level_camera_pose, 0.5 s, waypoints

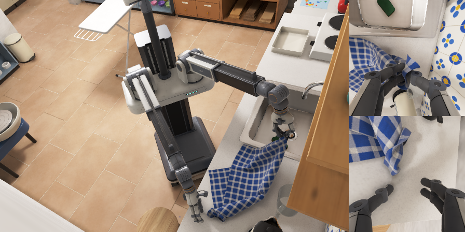R -113 1391 438, 22 81 -55, -14 -53 -84, 53, tips 0 -35 145, 12 35 147, -12 35 147. L 327 1157 716, 18 95 -24, 85 -27 -45, 0, tips 0 4 144, 12 -10 145, -12 -8 146. Camera 2336, -14 78 61, 98 17 0
R472848360522581445486447416053t500500500i500500500m500500500 L582789429518595476585473455000t500500500i500500500m500500500

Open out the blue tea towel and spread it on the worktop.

R472839365520585451482454413056t500497501i500501500 L581790429t500473482i500520490m500522488
